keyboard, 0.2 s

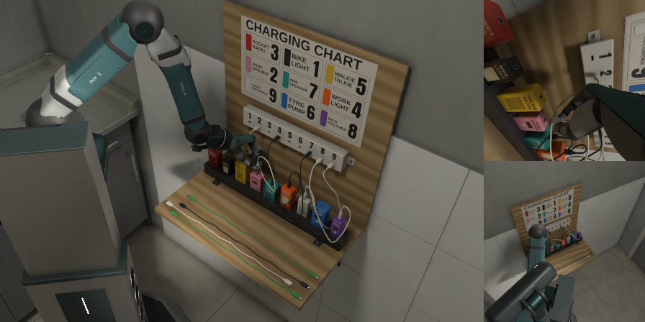R 44 1000 1085, 51 81 -29, 63 -13 76, 0, tips 13 36 124, 16 57 126, 7 45 62. Base. Camera 1989, 0 67 74, 100 0 0

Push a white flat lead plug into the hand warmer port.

> f1 s1 i4 e3 l2 x1
